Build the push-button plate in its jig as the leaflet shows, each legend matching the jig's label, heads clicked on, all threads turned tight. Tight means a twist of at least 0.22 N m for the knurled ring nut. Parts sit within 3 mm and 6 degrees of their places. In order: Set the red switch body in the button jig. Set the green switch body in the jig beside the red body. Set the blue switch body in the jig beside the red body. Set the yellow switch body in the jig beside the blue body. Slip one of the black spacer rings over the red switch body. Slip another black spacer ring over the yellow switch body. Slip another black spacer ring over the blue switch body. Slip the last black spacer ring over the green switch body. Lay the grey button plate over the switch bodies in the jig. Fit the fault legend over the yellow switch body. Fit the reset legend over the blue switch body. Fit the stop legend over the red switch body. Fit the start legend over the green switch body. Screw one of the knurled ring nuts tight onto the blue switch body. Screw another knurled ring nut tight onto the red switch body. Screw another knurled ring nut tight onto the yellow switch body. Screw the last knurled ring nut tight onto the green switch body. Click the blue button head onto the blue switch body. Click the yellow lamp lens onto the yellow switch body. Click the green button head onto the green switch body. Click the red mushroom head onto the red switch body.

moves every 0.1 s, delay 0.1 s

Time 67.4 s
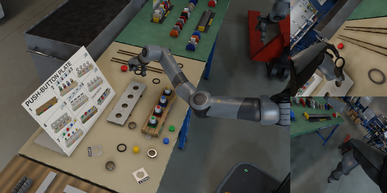C545 R669707586500600500513500599096t517487622i529606623m506607625r482607621e749644531 L491728524500600501574501433022t517480608i526428609m506455563r487458556e557690429

L519494448500498499500
L520496447499498499500
L521497448499497499500e502500443
L521497447
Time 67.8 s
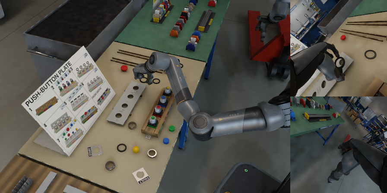C545 R669706585500600500513500599096t517487622i529606623m506607625r482607621e749644532 L498724504499600501576501435022t517480608i526428609m506455563r487458556e555695404

L521497446500498499500
L520497446500497499500
L519498447499497499500
L518500452499498499500
